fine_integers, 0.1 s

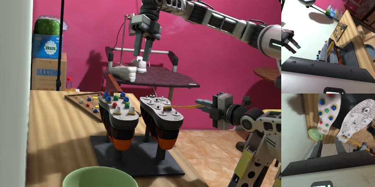R 604 -31 1136, 18 43 -88, -79 -47 -39, 40. L 393 31 992, 44 -89 -8, -20 -1 -98, 8. Base. Camera 920 1096 1350, -27 -92 -28, -96 24 12
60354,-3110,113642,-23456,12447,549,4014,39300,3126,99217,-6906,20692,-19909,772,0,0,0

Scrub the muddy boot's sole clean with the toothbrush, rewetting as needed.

60439,-3132,113586,-23457,12451,560,4014,43508,3282,99156,-7050,20787,-19899,6,25,-6,2
